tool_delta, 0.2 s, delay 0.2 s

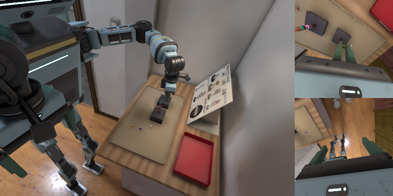R -181 307 170, 0 100 0, -46 0 -89, 110. L 155 532 603, 1 100 -1, -7 -1 -100, 12. Base. Camera 710, 6 66 74, 100 -9 0

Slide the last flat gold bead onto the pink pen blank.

R500500500 L476492494501499500497 B500500500
